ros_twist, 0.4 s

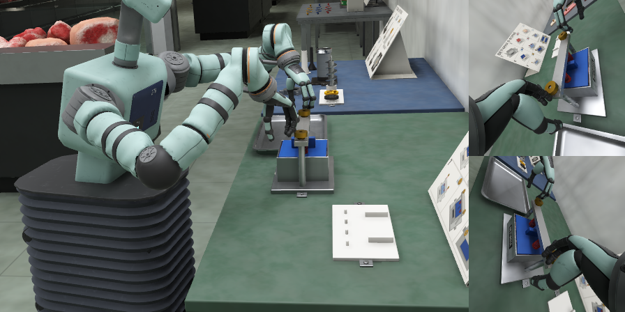R 540 -123 149, 1 0 -100, 58 81 1, 35, tips 13 13 105, 20 64 105, 4 58 104. L 528 143 146, 0 0 -100, -81 58 -1, 39, tips 13 -13 105, 20 -65 106, 6 -65 105. Base. Camera 891 -1467 558, -31 90 -31, 95 31 -6

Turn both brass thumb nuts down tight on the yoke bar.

right_twist: {linear: {x: 0.084, y: 0.022, z: -0.003}, angular: {x: -0.01, y: 0.00, z: 0.00}}
right_gripper: {position: 0.042}
right_thumb: {thumb_x: 0.000, thumb_y: 0.000, thumb_z: 0.000}
right_index: {index_x: 0.000, index_y: 0.000, index_z: 0.000}
right_middle: {middle_x: 0.003, middle_y: 0.009, middle_z: 0.000}
left_twist: {linear: {x: 0.010, y: -0.088, z: -0.002}, angular: {x: -0.01, y: 0.00, z: 0.00}}
left_gripper: {position: 0.040}
left_thumb: {thumb_x: 0.000, thumb_y: 0.000, thumb_z: 0.000}
left_index: {index_x: 0.001, index_y: 0.001, index_z: -0.003}
left_middle: {middle_x: 0.000, middle_y: 0.000, middle_z: 0.000}
cmd_vel: {linear: {x: -0.001, y: 0.001}, angular: {z: 0.003}}
